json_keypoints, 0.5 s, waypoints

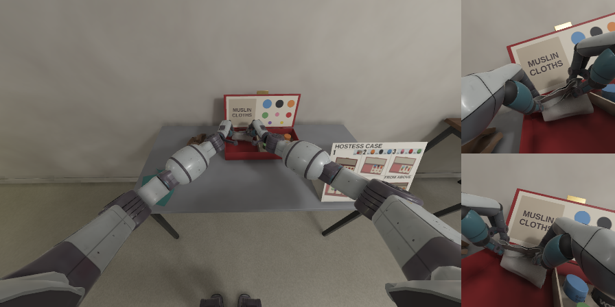R 889 -115 96, 52 40 -76, 82 0 57, 0, tips 21 46 155, 24 68 156, 9 55 79. L 888 -8 93, 53 -31 -79, -83 -2 -56, 0, tips 20 -46 155, 25 -66 156, 9 -56 79. Base. Head 0 48. Camera 127 0 733, 67 0 -74, 0 -100 0
{"right": {"points": [826.2, -162.0, 186.9, 880.4, -114.5, 90.5, 896.9, -114.5, 101.8], "thumb": [21.4, 46.3, 154.6], "index": [24.5, 67.7, 155.9], "middle": [8.6, 55.4, 78.7]}, "left": {"points": [823.6, 29.5, 187.8, 879.4, -7.8, 87.8, 896.0, -7.5, 99.0], "thumb": [19.9, -46.1, 155.1], "index": [25.0, -66.4, 155.6], "middle": [8.7, -55.8, 78.9]}, "base": [0.0, 0.0, 0.000], "head": [0.000, 0.837]}

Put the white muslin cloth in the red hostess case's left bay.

{"right": {"points": [804.0, -162.0, 172.1, 856.3, -114.5, 74.7, 873.0, -114.6, 85.6], "thumb": [22.3, 63.2, 148.8], "index": [27.2, 51.2, 150.2], "middle": [8.6, 55.1, 79.0]}, "left": {"points": [800.0, 29.0, 175.6, 853.2, -7.8, 74.0, 870.1, -7.5, 84.8], "thumb": [22.3, -59.8, 151.5], "index": [27.0, -54.8, 152.0], "middle": [8.7, -55.8, 80.6]}, "base": [0.7, -0.7, 0.000], "head": [0.002, 0.836]}
